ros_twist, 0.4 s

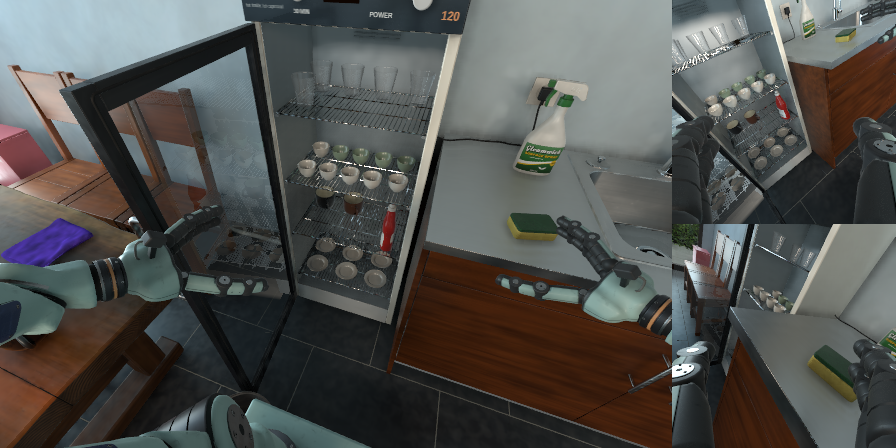R 571 -230 444, 65 72 -23, 75 -57 34, 152, tips 0 -92 177, 15 90 178, -15 90 178. L 342 339 489, 83 -42 -36, -52 -83 -23, 152, tips 0 92 177, 15 -91 178, -15 -91 178. Camera 49 28 901, 70 25 -68, 33 -94 0

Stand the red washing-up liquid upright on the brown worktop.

right_twist: {linear: {x: 0.000, y: 0.000, z: -0.004}, angular: {x: 0.00, y: 0.00, z: 0.00}}
right_gripper: {position: 0.152}
right_thumb: {thumb_x: 0.000, thumb_y: 0.000, thumb_z: 0.000}
right_index: {index_x: 0.000, index_y: 0.000, index_z: 0.000}
right_middle: {middle_x: 0.000, middle_y: 0.000, middle_z: 0.000}
left_twist: {linear: {x: 0.000, y: 0.000, z: 0.000}, angular: {x: 0.00, y: 0.00, z: 0.00}}
left_gripper: {position: 0.152}
left_thumb: {thumb_x: 0.000, thumb_y: 0.000, thumb_z: 0.000}
left_index: {index_x: 0.000, index_y: 0.000, index_z: 0.000}
left_middle: {middle_x: 0.000, middle_y: 0.000, middle_z: 0.000}
